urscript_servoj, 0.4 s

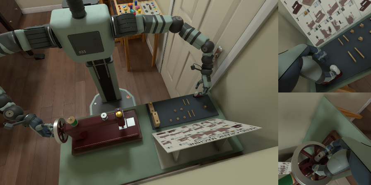R joints 121 75 16 113 -11 -19 40, 458 -226 182, 28 95 11, 46 -3 -89, 24, tips 13 14 104, 13 65 105, 5 36 62, -8 34 55. L joints 134 104 39 70 49 -19 -104, 360 603 84, 3 -26 -97, -99 -14 1, 33, tips 13 -17 104, 20 -62 105, 5 -62 105, -8 -34 56. Torso joints 782. Base. Camera 750 114 849, -52 12 -85, 24 97 0
servoj([2.1199, 1.3119, 0.2860, 1.9751, -0.2006, -0.3347, 0.6980]) # right
rq_move(179) # right
set_thumb([0.013, 0.014, 0.104]) # right
set_index([0.013, 0.065, 0.105]) # right
set_middle([0.005, 0.036, 0.062]) # right
set_ring([-0.008, 0.034, 0.055]) # right
servoj([2.3323, 1.8222, 0.6872, 1.2225, 0.8572, -0.3329, -1.8080]) # left
rq_move(152) # left
set_thumb([0.013, -0.017, 0.104]) # left
set_index([0.020, -0.062, 0.105]) # left
set_middle([0.005, -0.062, 0.105]) # left
set_ring([-0.008, -0.034, 0.056]) # left
set_torso([0.782])
set_base([0.000, 0.000, 0.0000])

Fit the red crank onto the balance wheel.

set_ring([-0.008, 0.033, 0.055]) # right
servoj([2.3494, 1.8445, 0.6124, 1.2446, 0.7816, -0.3148, -1.7991]) # left
rq_move(151) # left
set_middle([0.005, -0.063, 0.105]) # left
set_ring([-0.008, -0.033, 0.055]) # left
set_base([0.000, 0.000, -0.0002])
